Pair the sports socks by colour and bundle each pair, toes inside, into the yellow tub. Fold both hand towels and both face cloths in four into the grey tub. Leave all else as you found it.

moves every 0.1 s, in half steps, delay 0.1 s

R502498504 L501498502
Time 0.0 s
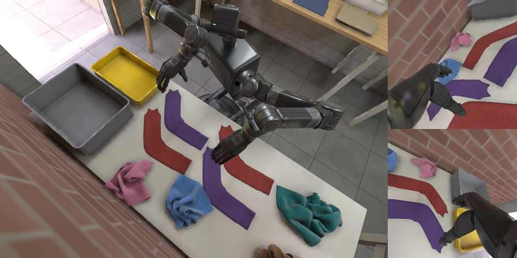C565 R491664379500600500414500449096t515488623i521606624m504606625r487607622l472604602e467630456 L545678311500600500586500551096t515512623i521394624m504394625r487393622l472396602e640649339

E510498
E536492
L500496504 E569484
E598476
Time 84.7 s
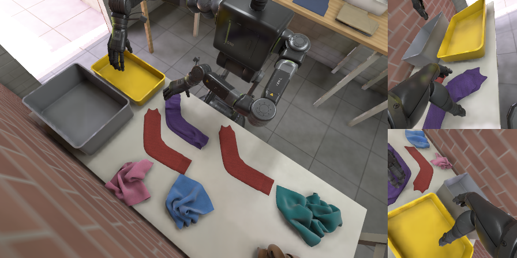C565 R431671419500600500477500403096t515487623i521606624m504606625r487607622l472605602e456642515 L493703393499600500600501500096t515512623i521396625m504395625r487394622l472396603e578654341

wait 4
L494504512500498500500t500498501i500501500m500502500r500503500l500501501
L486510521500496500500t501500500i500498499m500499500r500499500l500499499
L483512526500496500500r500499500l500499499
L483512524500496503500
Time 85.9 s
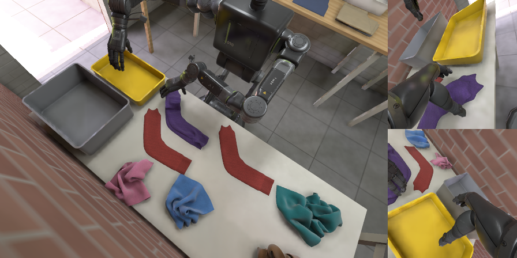C565 R431671419500600500477500403096t515487623i521606624m504606625r487607622l472605602e456642515 L488707400498600500600502503096t515512623i521395625m504394625r487393622l472396603e571658346

L498514504
L501514502
L503514500
L503514500
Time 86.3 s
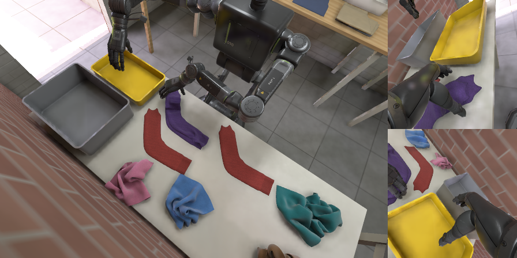C565 R431671419500600500477500403096t515487623i521606624m504606625r487607622l472605602e456642515 L487711401498600500600502504096t515512623i521394624m504394625r487393622l473399604e571660348

L503514500
L503514500
L502514499
L502514499
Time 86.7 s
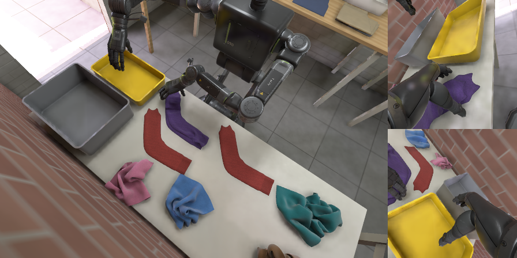C565 R431671419500600500477500403096t515487623i521606624m504606625r487607622l472605602e456642515 L487714401498600500600502504096t515512623i521394624m504394625r487393622l473399604e571662348

L502516499
L503514500e498504504
L503508500e497500502
Le497498502
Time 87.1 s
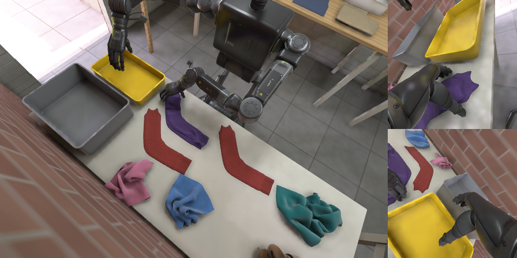C565 R431671419500600500477500403096t515487623i521606624m504606625r487607622l472605602e456642515 L487718401498600500600502504096t515512623i521394624m504394625r487393622l473399604e571664349

hold
hold
L503498498i500502500r500502500l499498499
L502498493t500498501i500503501m500503500r500503500l499499500
L503498490t500496501i500504501m500501500
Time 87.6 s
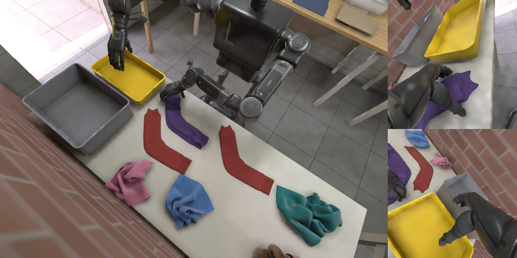C565 R431672419500600500477500403096t515487623i521606624m504606625r487607622l472605602e456642515 L487718401498600500600502504096t515512623i521395624m504394625r487394622l473399604e571664349

L501498492t500489503i500506502m500503500
L502498496t500498500i499500500m500501500
Lt500501500i500498500
Lt500504499
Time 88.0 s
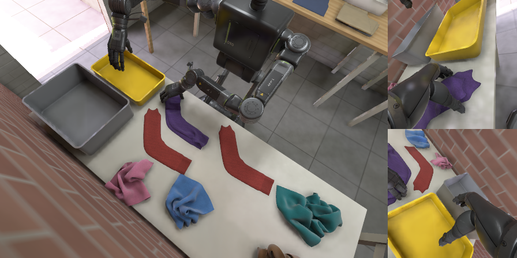C565 R431671419500600500477500403096t515487623i521606624m504606625r487607622l472605602e456642515 L487718399498600500600502504092t515505625i521400626m504397625r487396622l472398604e572663348

Lt500499500i500501500m500501500r500503500l500502501
Lt500492502i500504501m500502500
Lt500484503i500506502m500504501
Lt500483503i500505501m500504501
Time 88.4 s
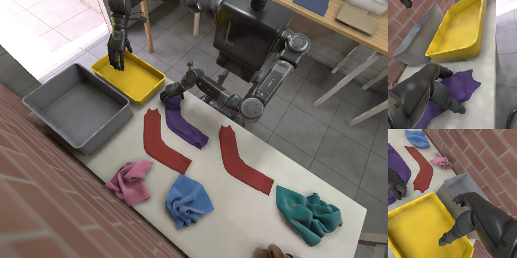C565 R431671419500600500477500403096t515487623i521606624m504606625r487607622l472605602e456642515 L487718399498600500600502504091t515506625i521403627m504398625r487399622l472399604e572663348

Lt501476501i500509501m500506500r500504500l500503502
Lt501468499i500513501m500508500
Lt501474498r500504500
R502498499 Lt501486497i500505499r500504500l500503501
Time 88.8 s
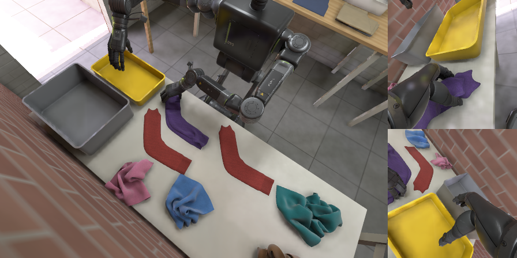C565 R431671419500600500477500403096t515487623i521606624m504606625r487607622l472605602e456642515 L487718399499600500600501504061t515486627i521413628m504405626r487402622l472402606e572663348

Lt500500499i500500499r500504500l500502501
Lt500510500i500495499m500499500r500502500
Lt499521501i500490499m500497500r500499500l500497499
Lt499528499i500488498m500496499r500498500l500497499
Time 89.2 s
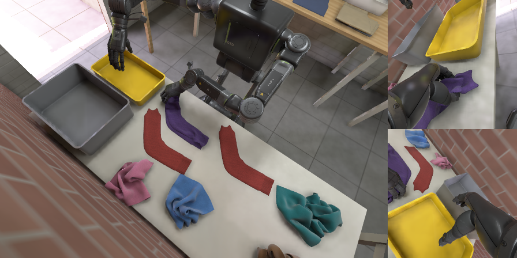C565 R431672419500600500477500403096t515487623i521606624m504606625r487607622l472605602e456642515 L486718399498600500600502504046t516473625i521417627m504408626r487406622l472406608e572663348

L504502499500498500500t499525498r500498500
Lt500519498
Lt500512498
Lt500502500
